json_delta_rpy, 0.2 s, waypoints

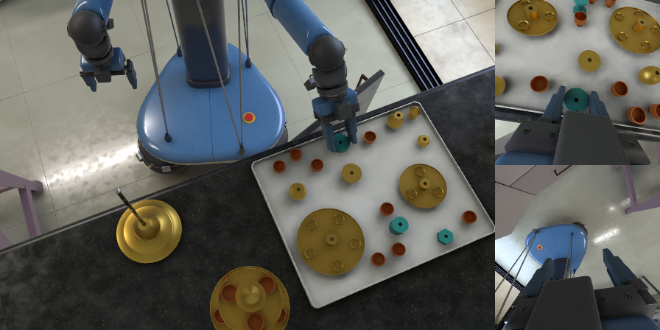R 240 -220 -1, 0 0 -100, 0 -100 0, 94. L 457 337 24, 61 20 -76, 31 -95 0, 47. Base. Camera 910 74 1062, -37 3 -93, 8 100 0

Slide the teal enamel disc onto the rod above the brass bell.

{"left": {"position": {"x": 0.1, "y": 0.0, "z": 4.7}, "grip": 0.40}, "base": {"forward": 0.0, "left": 0.1, "turn_left": 0.0}}
